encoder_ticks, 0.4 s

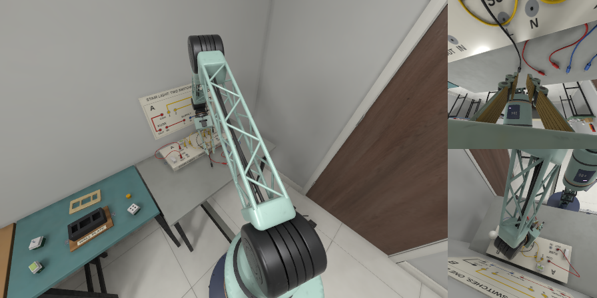R joints 21 61 81 -1 77 4, 677 -259 893, -60 21 -77, -40 -92 6, 26. Torso joints 197. Base. Camera 43 156 1631, 55 -47 -69, -65 -76 0
2289,2744,2975,2034,2926,2097,26,197,0,0,2048

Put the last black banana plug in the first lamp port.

2304,2792,2950,2081,2990,2071,26,197,0,0,2048
